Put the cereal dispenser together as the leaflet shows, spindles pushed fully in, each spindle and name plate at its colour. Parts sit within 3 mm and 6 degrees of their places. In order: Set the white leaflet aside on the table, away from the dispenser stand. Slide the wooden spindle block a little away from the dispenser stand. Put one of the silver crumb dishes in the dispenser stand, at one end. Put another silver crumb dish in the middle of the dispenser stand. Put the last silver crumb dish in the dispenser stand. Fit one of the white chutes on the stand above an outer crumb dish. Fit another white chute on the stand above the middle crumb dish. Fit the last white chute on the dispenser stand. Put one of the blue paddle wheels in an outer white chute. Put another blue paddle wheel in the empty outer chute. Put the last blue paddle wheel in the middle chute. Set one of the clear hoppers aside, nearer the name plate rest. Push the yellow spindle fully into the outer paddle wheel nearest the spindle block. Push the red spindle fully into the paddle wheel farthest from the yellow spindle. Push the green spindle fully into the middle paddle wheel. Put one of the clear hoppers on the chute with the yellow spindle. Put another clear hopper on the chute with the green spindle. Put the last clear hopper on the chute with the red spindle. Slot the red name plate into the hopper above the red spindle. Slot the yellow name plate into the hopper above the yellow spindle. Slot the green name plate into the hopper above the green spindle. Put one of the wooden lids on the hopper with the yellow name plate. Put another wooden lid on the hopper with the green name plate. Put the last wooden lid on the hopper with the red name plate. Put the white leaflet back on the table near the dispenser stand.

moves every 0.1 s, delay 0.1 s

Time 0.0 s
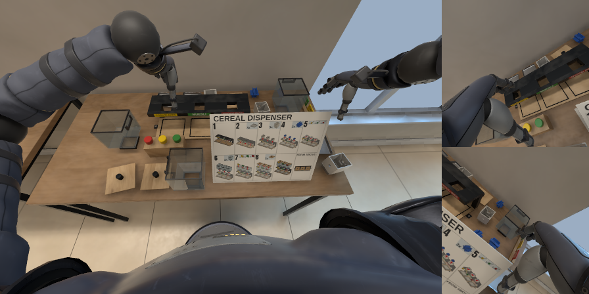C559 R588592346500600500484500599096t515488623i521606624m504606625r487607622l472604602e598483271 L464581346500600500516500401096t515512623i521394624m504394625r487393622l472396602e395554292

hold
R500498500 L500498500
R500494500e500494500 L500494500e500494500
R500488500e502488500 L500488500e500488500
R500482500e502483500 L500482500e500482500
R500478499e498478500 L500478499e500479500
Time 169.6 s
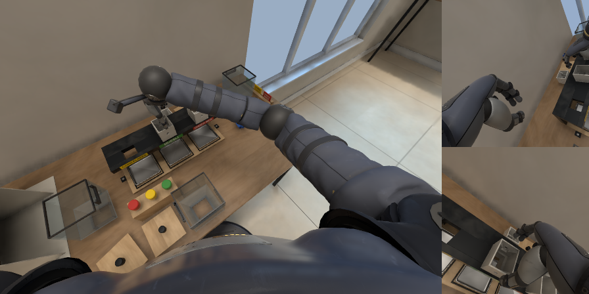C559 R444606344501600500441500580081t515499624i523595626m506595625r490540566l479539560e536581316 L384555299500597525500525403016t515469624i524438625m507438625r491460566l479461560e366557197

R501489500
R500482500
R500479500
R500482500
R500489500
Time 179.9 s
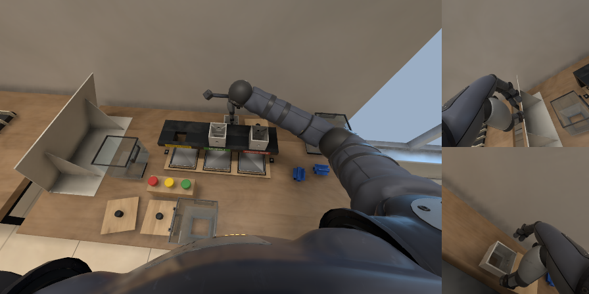C559 R511631371500600500503500600081t515499624i523595626m506595625r490540566l479539560e580593306 L384555298500597525500525403016t515469624i524438625m507438625r491460566l479461560e365557197

hold
hold
hold
R499505499
R499510499
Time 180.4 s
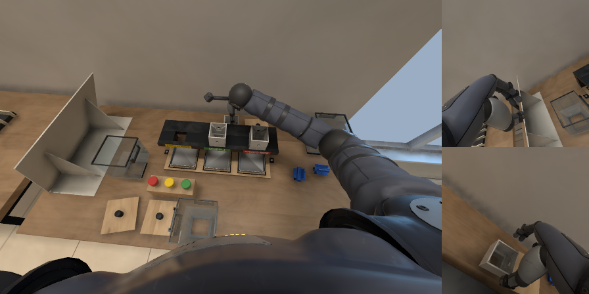C559 R511633372500600500504500600081t515499624i523595626m506595625r490540566l479539560e580594306 L384555298500597525500525403016t515469624i524438625m507438625r491460566l479461560e366557197

R500515499
R500517500501500501500
R500517500
R500515500500500500500
R500511500
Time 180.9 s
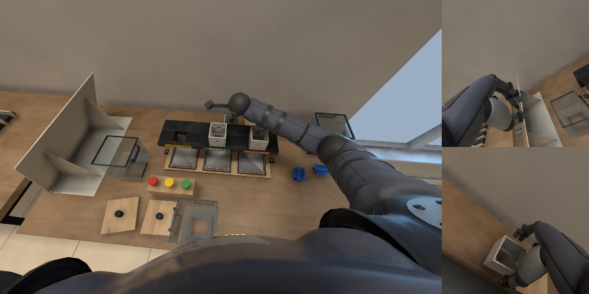C559 R511642371499600500504500600081t515499624i523595626m506595625r490540566l479539560e580597304 L384555298500597525500525403016t515469624i524438625m507438625r491460566l479461560e365557197

R500508500
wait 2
R500500500
hold
Rt500506500i500496500m500496500
Rt500507500m500495500
Ri500496500m500495500
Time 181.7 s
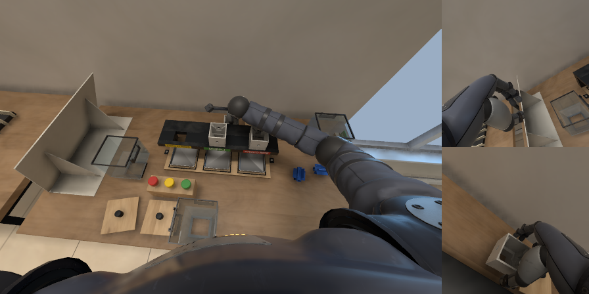C559 R511644371500600500504500600080t515500624i523594626m506594625r490540566l479539560e579598303 L384555298500597525500525403016t515469624i524438625m507438625r491460566l479461560e366557197

Rt500506500i500496500m500495500
Rt500506500i500496500m500495500
Rt500506500i500496500m500495500
Rt500505500i500496500m500495500
Rt500505500i500496500m500495500
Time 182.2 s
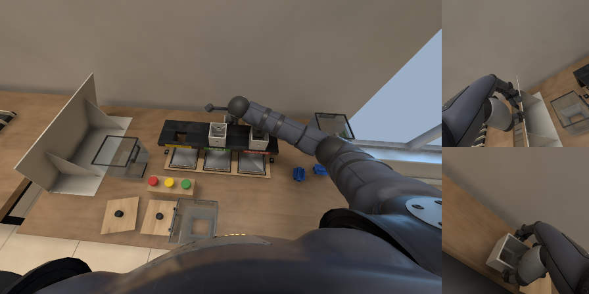C559 R511644371500600500504500600061t515510624i523587626m506585625r490540566l479539560e579598303 L384555298500597525500525403016t515469624i524438625m507438625r491460566l479461560e366557197

Ri500496500m500495500
Rt500499500i500495500m500501500
Rt500501500i501500500m500499500
Rt501517499i500494500m500492499r500500499l500500499
Rt502534494i499487499m500484497r500500497l501500497
